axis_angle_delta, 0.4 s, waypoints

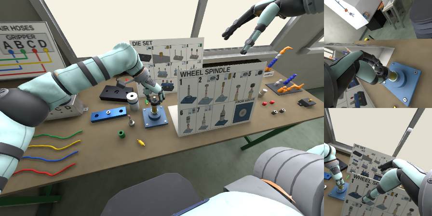R 378 -313 385, 12 46 -88, 97 -26 0, 81, tips 13 -10 103, 18 89 104, 3 90 105. L 457 -116 129, 0 0 -100, 50 86 0, 25, tips 14 -21 104, 21 -58 105, 6 -58 105. Base. Head -19 44. Camera 147 -29 491, 57 -23 -79, -32 -95 5

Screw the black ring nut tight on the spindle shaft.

right position: 0.0 0.0 0.0; thumb: 0.0 0.0 0.0; index: 0.0 0.0 0.0
left position: 0.0 0.0 0.1; rotation: -0.05 0.01 1.00 5.7; gripper: 3.0; thumb: 0.0 0.3 0.0; index: 0.0 -0.3 0.0; middle: 0.0 -0.3 0.0
base: 0.0 0.0 0.0
